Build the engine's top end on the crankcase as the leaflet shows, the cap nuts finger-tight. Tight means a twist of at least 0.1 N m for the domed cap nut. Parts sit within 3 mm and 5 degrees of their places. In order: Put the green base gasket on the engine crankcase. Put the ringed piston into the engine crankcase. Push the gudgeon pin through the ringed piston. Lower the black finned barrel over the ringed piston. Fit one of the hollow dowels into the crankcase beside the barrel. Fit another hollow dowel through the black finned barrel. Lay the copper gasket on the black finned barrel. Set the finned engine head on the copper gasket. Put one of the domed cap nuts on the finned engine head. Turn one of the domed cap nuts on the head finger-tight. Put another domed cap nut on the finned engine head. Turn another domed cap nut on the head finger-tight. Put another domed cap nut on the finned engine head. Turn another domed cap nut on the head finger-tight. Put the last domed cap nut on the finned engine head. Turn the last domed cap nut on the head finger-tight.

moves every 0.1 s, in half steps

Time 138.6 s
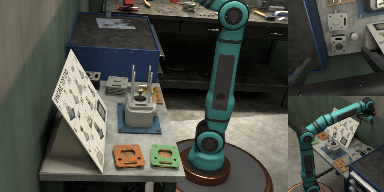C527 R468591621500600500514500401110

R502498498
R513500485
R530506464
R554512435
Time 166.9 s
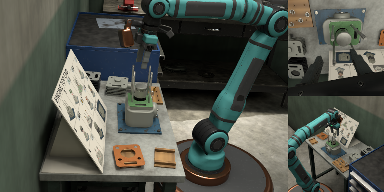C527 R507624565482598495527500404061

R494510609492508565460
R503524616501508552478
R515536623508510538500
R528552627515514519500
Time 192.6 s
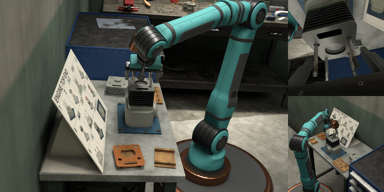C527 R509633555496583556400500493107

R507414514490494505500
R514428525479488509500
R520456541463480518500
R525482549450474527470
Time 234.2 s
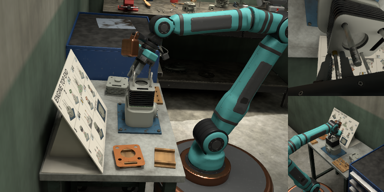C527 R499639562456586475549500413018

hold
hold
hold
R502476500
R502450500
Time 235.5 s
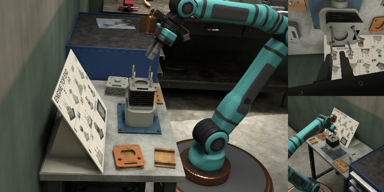C527 R517617564453587484532500405018

R592548495500530500500
R574572490500530500500
R541590486500526500500
R497598484500522500500
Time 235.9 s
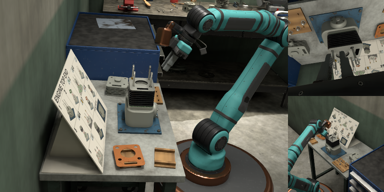C527 R531628562450586493514500401018

R467588488500514500500
R455568491
R466540496500502500500
R482518497
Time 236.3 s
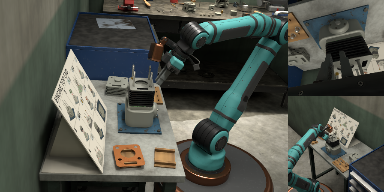C527 R525642561450586497507500400018

hold
hold
hold
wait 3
R498498498
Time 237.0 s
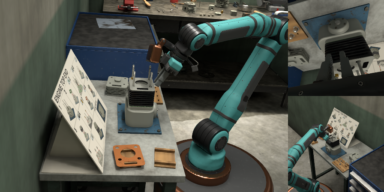C527 R524642561450586497507500400018

hold
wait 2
R500500500
R498500498
R496500498
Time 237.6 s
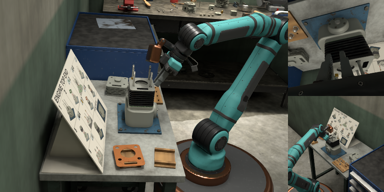C527 R524642561450586497507500400018

hold
hold
R498498498
hold
hold
R498500498
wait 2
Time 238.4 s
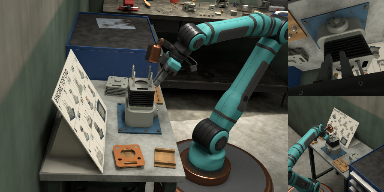C527 R523642560450586496507500400018

R504500506500492500482
R509500514500482500500
R509500519498470500500
R505498522498464502500
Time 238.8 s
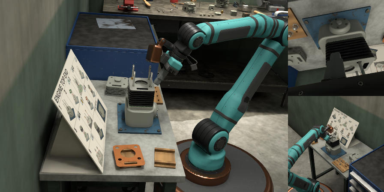C527 R524643562451587492517500401000

R501498522498460502500
R499500522500458502500
R497498520500460502500
R497498516500464502500
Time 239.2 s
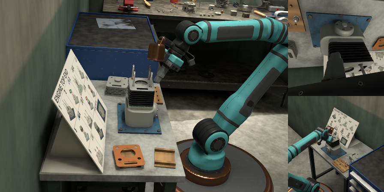C527 R524643566454586478541499409000

R495498510500468502500
R492500506500470502500
R492500504500470502500
R492500506500472500500
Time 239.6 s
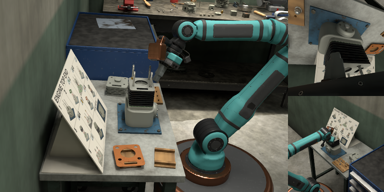C527 R523643568458585469559500419000

R492500506500472500500
R492500506500472500500
R492500506500472500500
R494498506498472500500
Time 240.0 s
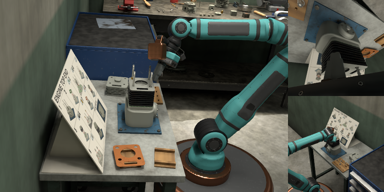C527 R522643569463585462572500431000

R494500506498474500500
R494500504500476500500
R496500504500484500500
hold
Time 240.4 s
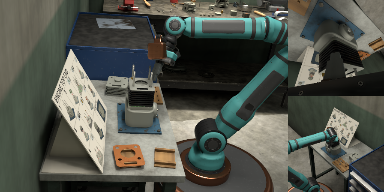C527 R521643570469585457582500442000

hold
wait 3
R500498498
R498500496
hold
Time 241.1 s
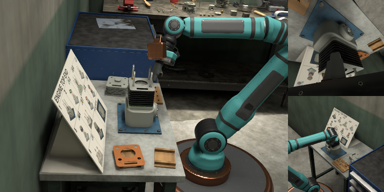C527 R521643570470585456582500443000

R498500498
R498498496
hold
hold
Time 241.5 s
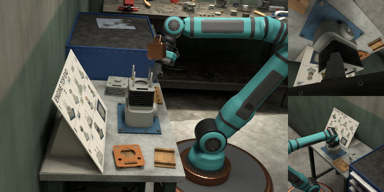C527 R521643569470585456582500443000

hold
R498500498
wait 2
R509494519502506500500
R517490543508514500500
R516492573518532503500
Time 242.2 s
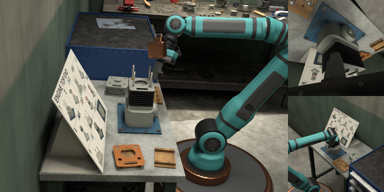C527 R522642574468586460579501439000

R507500588530548506500
R496510596533564512500
R488514597529572514517
R482520601511584513500
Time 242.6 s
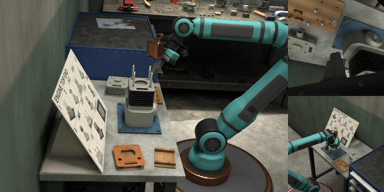C527 R521644591453588492549518415010

R480526603493592510500
R478536603476600507500
R478542601468600506500
R476550600468600504500
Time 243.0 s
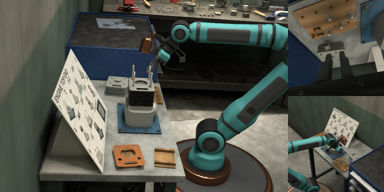C527 R518650609450586508491504401017

R478560595472598502500
R477568588486592497500
R479572579500582496500
R481568559508562498500
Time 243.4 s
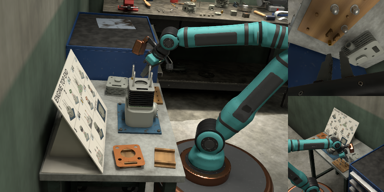C527 R514663624461588526440497420017

R486556539510542501500
R493534518508522502500
hold
R500502502
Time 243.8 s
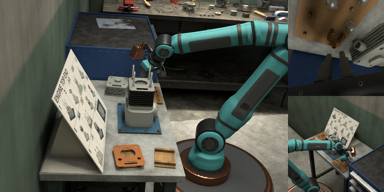C527 R512669628464587535430500429017

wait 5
R502498502
hold
hold
hold
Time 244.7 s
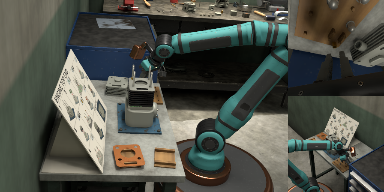C527 R512669628464587535430500429017

R500500502500512500500
R498504502500524500500
R494514508500530500500
R491526513500524500500
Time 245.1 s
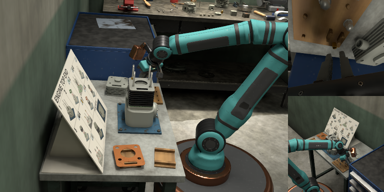C527 R512670629469587540421500439017

R493532512500514500500
R496532506
R502520502500502500500
hold
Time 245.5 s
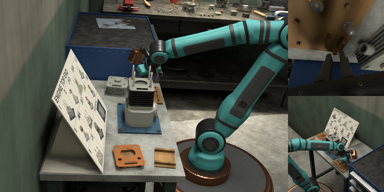C527 R511675630471587541418500443017

R502500500
hold
hold
R500498500500500500483
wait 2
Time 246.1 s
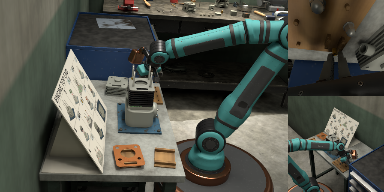C527 R511675630471587541418500443010

hold
R502484500
R500460500
R491428488500498500500
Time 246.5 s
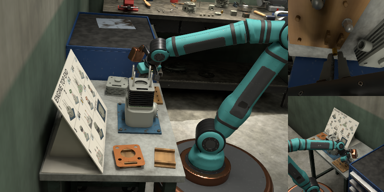C527 R511671630471587541418500443010

R474404471500496500500
R455394449500494500500
R440398427500492500500
R433410412500490500500
